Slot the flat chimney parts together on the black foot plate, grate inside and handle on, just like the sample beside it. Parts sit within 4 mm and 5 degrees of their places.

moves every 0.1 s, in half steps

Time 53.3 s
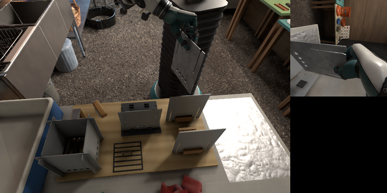C551 R536586369530566431592499539000t514540624i523552626m505552626r490543556l478541551e477577462

R488476471500540500500
R479488477500540502500
R474494480502540502500t498518492m500491495
R472498479502540502500
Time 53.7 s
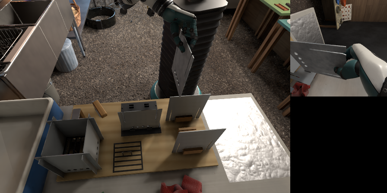C551 R530585363509567427599499512000t514540624i523552626m506552626r490543556l478541551e477577463

R472500479500540500500
R474500478500542500500
R474500480500540502500
R474500478500540502500
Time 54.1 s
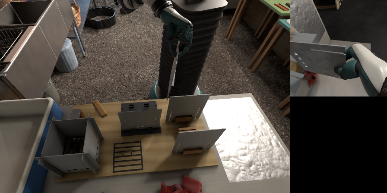C551 R523586358488568428599500483000t514539624i523552626m506552626r490543556l478541551e479582464

R472498477500540502500
R472498477502542502500t499518493
R472500479502540502500
R471506483502540502500
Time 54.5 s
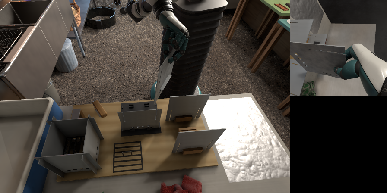C551 R516587353468569435590500456000t514539624i523552626m506552626r490543556l478541551e488591460

R470514489502540502500
R469530501502542502500
R466546513500542502500
R464560525502540502500
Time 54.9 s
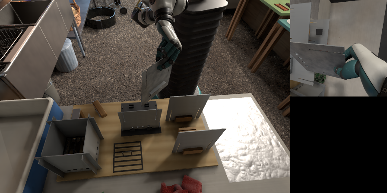C551 R509596354451569447574501432000t514539624i523552626m506552626r490543556l478541551e496599459

R462566530502540502500
R462570530502540502500
R463570528502540502500
R463568528502540502500t500518492
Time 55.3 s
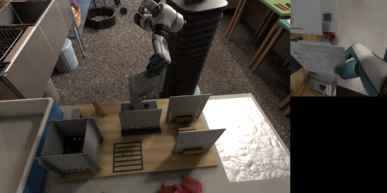C551 R500611360438569464552502415000t514539624i523552626m507552626r490543556l478541551e498606466

R463566528502540502500
R465562527502536502500
R470556526502532502500
R477542521500526502500
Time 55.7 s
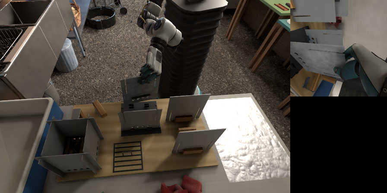C551 R492625365430569481530504405000t515539624i523552626m507551625r490543556l478541551e502612470

R482530516500520500500
R490514510500512500500
hold
hold
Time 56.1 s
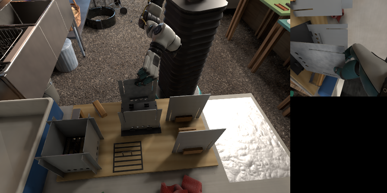C551 R490629367429569486523504403000t515539624i523552626m507551625r490543556l478541551e504614472

hold
hold
R503492503
hold
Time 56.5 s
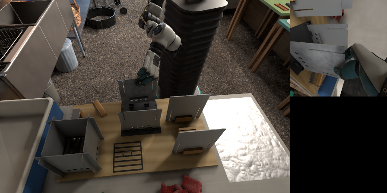C551 R490629367429569486523504403000t515539624i523552626m507551625r490543556l478541551e504614471

R503490503
hold
Rt501518493m499491495
hold
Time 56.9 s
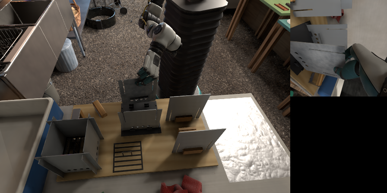C551 R490628366429569486523504403000t515539624i523552626m507551625r490543556l478541551e504614471

hold
R502496500500502500500
R504498499500506498500
R507498497501508496500
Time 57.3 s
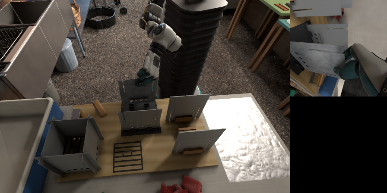C551 R490629366429570488520504402000t515539624i523552626m507551625r490543556l478541551e505614471

R507498497501508496500
R504498499501506496500
R502498498500506498500
R502496500500504498500
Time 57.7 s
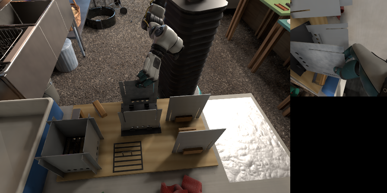C551 R491630365431572492516504401000t515539624i523552626m507551625r490543556l478541551e508614468

hold
hold
R503492505
R501492506498500498500
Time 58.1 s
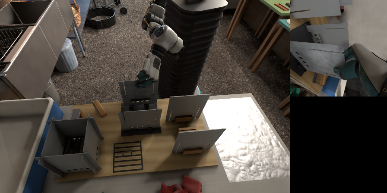C551 R491630365431572492515504401000t515539624i523552626m507551625r490543556l478541551e508614468

R501492506499500496500
R501492506501498494500
R501492506
R499494506501500496500
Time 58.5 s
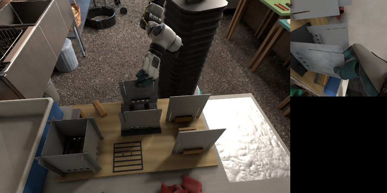C551 R490630366433574492516504401000t515539624i523552626m507551625r490543556l478541551e506613469

R501500504
R501506504
R503508503
R503508503
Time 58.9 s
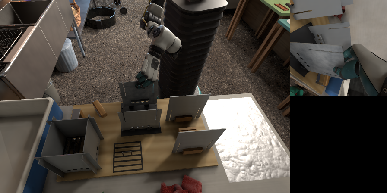C551 R490633366434575492516504401000t515539624i523552626m507551625r490543556l478541551e506614469

hold
hold
hold
R496494501500500498500
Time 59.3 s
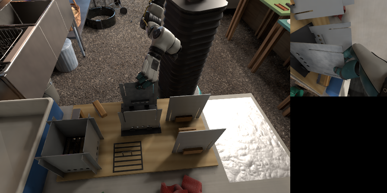C551 R490634366434575492516504401000t515539624i523552626m507551625r490543556l478541551e506614470

R487496501
R484496500500500498500
R485496501
R492494498
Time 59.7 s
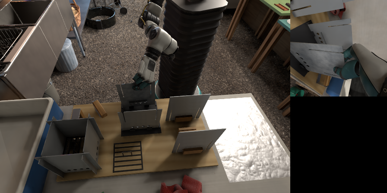C551 R487634366435576492516504401000t515539624i523552626m507551625r490543556l478541551e504612470

R500496500502498502500
R510498500503498505500
R514500501503500507500
R515500499503500507500
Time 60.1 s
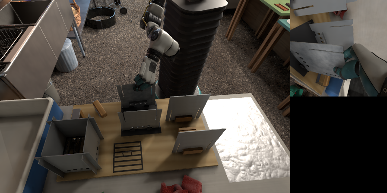C551 R488635365433574493516506402000t515539624i523552626m507551625r490543556l478541551e506613469

R513500497503500505500
hold
R504496501
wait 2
R501498504t500514495i498491497m499493497
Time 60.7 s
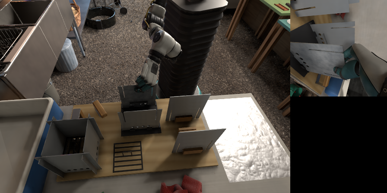C551 R489636364432573494516507402000t515539624i523552626m507551625r490543556l478541551e509614468

Rt500505499i500497499m500498499
Rt500499500i500501500m500501500
Rt500497500i500503500m500503500
Rt500496499i499506500m500506500
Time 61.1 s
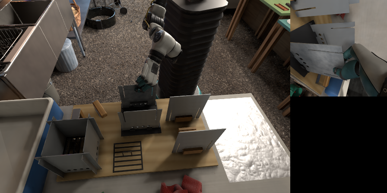C551 R489636364432573494516507402000t516536625i523551626m507552625r490543556l478541551e509614468

Rt500487500i500518500m500515500r500499502l500499501
Ri500517499r500498506l500498505
Rt500494500i501511499r500499504l500499504
R503496503l500499503
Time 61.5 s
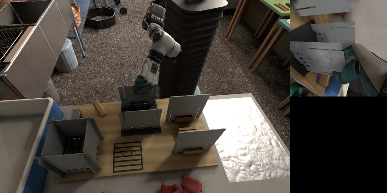C551 R489636364432573494516507402027t515525624i523567626m507566625r490541560l478540554e509614468

Ri500499500r500500502l500500502
Ri500499500
Rl501500502
Rr500500502
Rl500500502
Rr500500502l500500502
hold
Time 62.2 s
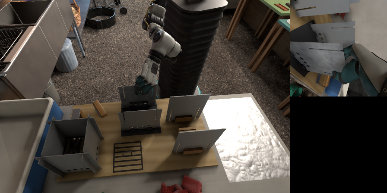C551 R489636364432573494516507402026t516526624i524567625m507567625r490541565l478539559e509614468

Rr500499501
Rr500499501
R500496502
hold
R500498502
hold
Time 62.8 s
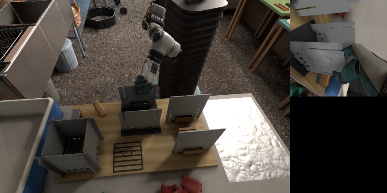C551 R489636364432573494516507402026t516526624i524567625m507567625r490540566l478539560e509614468

hold
hold
R502472502
R506448501
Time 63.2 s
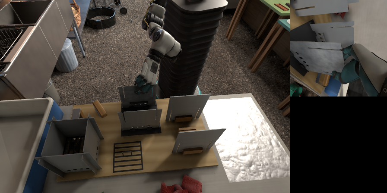C551 R489633364432573494516507402026t516526624i524567625m507567625r490540566l478539560e509614467

R526434492498502502500
R553442485496504501500t499498500i500502500m500502500
R581460475493506503500
R597480471491508504500
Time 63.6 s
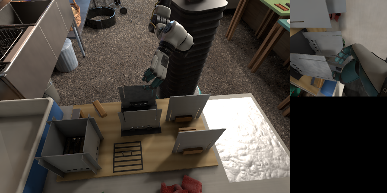C551 R500624360431572494513504401030t515524624i524569625m507569625r490540566l478539560e518614461

R607492471493508503500
R607496473493506503500
R606498475
R603504478
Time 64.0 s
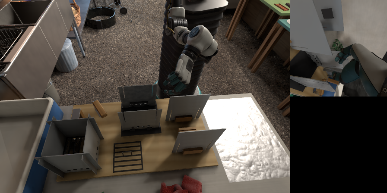C551 R522624354430571494509501400030t515524624i524569625m507569625r490540566l478539560e540613456

R603504480
R601506482
R585504486498500500500
R566502490
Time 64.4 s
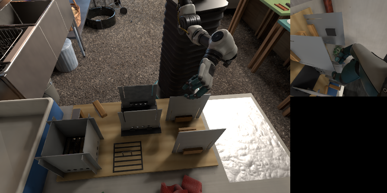C551 R539625351429571494509500400030t515524624i524569625m507569625r490540566l478539560e556609453

R538500496
R515496499
hold
hold
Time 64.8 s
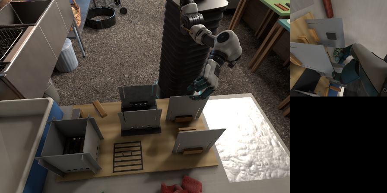C551 R544626350430571493509500400030t515524624i524569625m507569625r490540566l478539560e559607452

hold
R501514504t500502500i500499500m499499500
R501532504500502500500t501509498i500495499m499495498r500500499l501500499
R501542504t501503500i500499500m500498500r499500500l501500500
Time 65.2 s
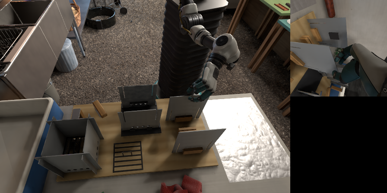C551 R544630350430571494509500400023t515529623i524566625m506566624r490540565l479539559e559608453

R502538502t501510498i499495499m500495499r500500498l500500498
R502536502t500500501i500499500m500500501r500500501l500499500
R502528502t500508498i500495499m500496499r500500499l500500499
R502516502t500499500i501500500m500499500r500500501l500500501
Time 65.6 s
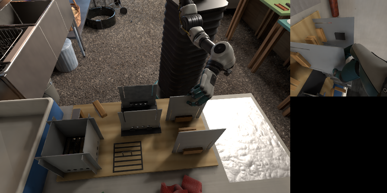C551 R544638350430571494509500400014t516534623i523563624m506564624r490540565l479539559e558609453

Rt499496501i500501501m500501501r500500501
hold
Rt500500502i500497501m500496501
Rt500503501i500495500m500495500
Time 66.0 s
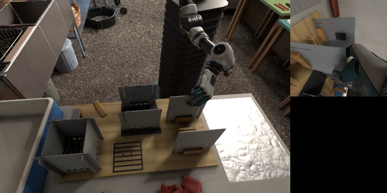C551 R544638350430571494509500400018t515530625i524563626m506563626r490540566l478539559e558609454

Rt500505500i500494500m500494500
Rt500506500i500494500m500494500
Rt500506500i500494500m500494500
Rt500505500i500494500m500494500
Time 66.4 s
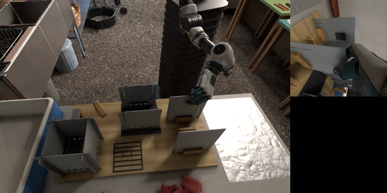C551 R544638350430571494509500400003t515537625i524556626m506555626r490540566l478539559e558609454

Rt500505500i500494500m500494500
Rt500504499m500498499
Rt501509497i499496498m500496497r500500499l501500499
Rt502517493i498492496m499492495r500500497l501500497
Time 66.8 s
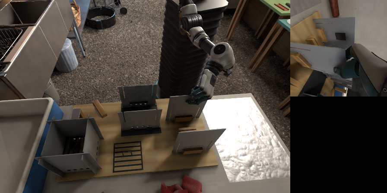C551 R544638350430571494509500400000t515539625i524553626m506553625r490540566l479539559e558609454

Rt503523490i497490495m499489494
Ri497490495r500500497l501500497
Ri497488495m499489494r500500497l500500498
Rl500500498
Rr500500497l500500498
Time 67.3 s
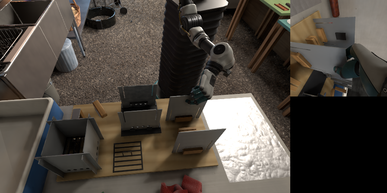C551 R544638350430571494509500400000t515540624i524552626m506553625r490540560l479539555e558609454

hold
Rr500501497l500501498
hold
R503494505
Rt502522491r500501498l500501498
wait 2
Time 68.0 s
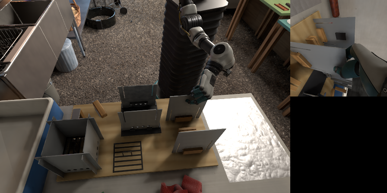C551 R544638350430571494509500400000t515540624i525552626m506553625r490541556l478541551e558609454

R503476503r499502499l500501500
R503458503
R502440500
R502432502
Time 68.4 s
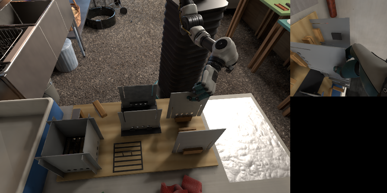C551 R544633350430571494509500400000t516541624i525553626m506553625r490543556l478542551e559609453

R502438502
R502450502
R501472504
hold
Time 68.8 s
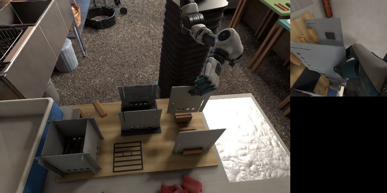C551 R544624350430571494509500400000t516541624i525553626m506553625r490543556l478542551e559607452

hold
hold
R503492503
R503490503
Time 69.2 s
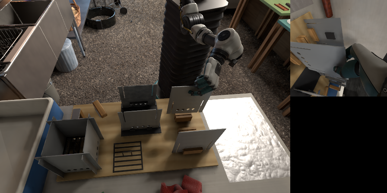C551 R544624350430571494509500400000t516541624i525553626m506553625r490543556l478542551e559607452

R501484504500494500500
R497474505500486500500t501521491m500490495
R493464505500476500500
R489456504500472500500
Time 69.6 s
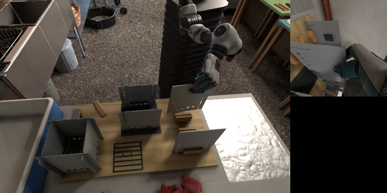C551 R543620350431571486520500402000t516541624i525553626m507553625r490543556l478542551e557609453

R487450505500468500500
R486446507500464500500
R487444505500462500500
R485442505500460500500
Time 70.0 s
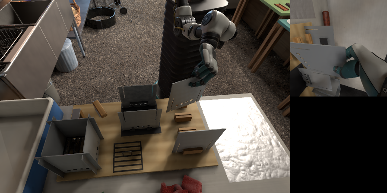C551 R540610349437571469544500410000t516541624i525553626m507553625r490543556l478542551e550611454

R485442505500460500500
R485442505500460500500
R485440505500462500500
R485442505500462498500
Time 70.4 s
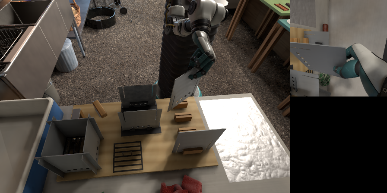C551 R537601349446571454565501424000t516541624i525553626m507553625r490543556l478542551e538610452

R482444506500460498500
R478448505500460500500
R470456506500460500500
R461464508500462498500
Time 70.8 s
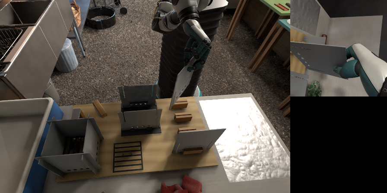C551 R532591349463571440585501448000t516541624i525553626m507553625r490543556l478542551e521604450

R453474510502462498500
R446480510502460498500
R442484510500460498500
R442484510500460498500
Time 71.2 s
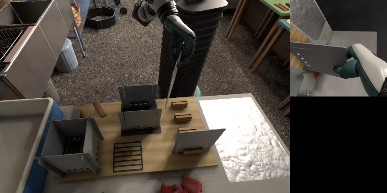C551 R522588350481571432596501474000t516541624i525553626m507553625r490543556l478542551e497593453

R442484510500462498500
R444484510500464498500
R449486509500466498500
R453486508500468500500
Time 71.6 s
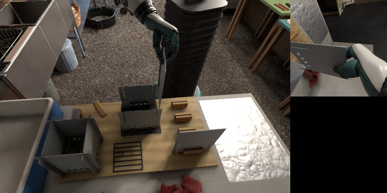C551 R512587351499571430600500499000t516541624i525553626m507553625r490543556l478542551e484581456

R464486506500474500500
R474488506500480500500
R487490505
R497492505
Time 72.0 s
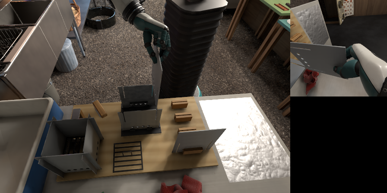C551 R507586351508571430599500511000t516541624i525553626m507553625r490543556l478542551e484577454

hold
hold
hold
hold
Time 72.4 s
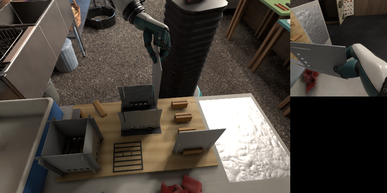C551 R507586351507571430599500511000t516541624i525553626m507553625r490543556l478542551e484577454

R501494506
hold
hold
Rt501520491m498491495
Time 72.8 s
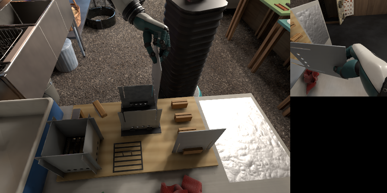C551 R507586351507572430599500511000t516541624i525553626m507553625r490543556l478542551e484577454

hold
hold
R503496505500498500500
R505498505
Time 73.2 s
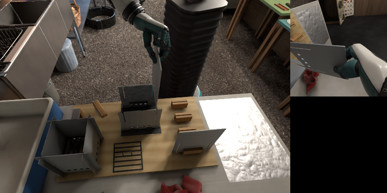C551 R507586351508572431599500511000t516540624i525553626m505553625r490543556l478542551e484577454

R505500505498498500500
R505500505498498500500
R505500505
R507502504498498500500
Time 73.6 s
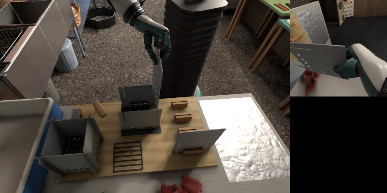C551 R508587351509571430599500512000t516540624i525553626m505553625r490543556l478542551e484577454

R505508503
R503512505500498502500
R501516506t500520491i496487494
R501514506
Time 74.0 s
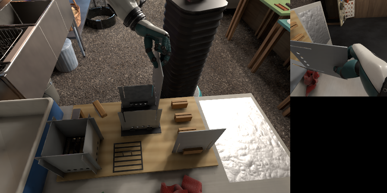C551 R508592351509571430599501513000t516540624i525552625m505552625r490543556l478542551e484579455

hold
R503496505
hold
hold
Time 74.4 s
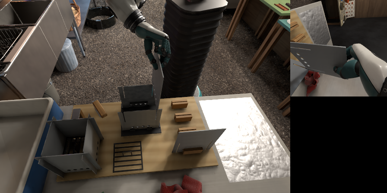C551 R508593351509571430599501513000t516540624i525552625m505552625r490543556l478542551e484579455

hold
R501510504
R499528504500500498500
R499544504
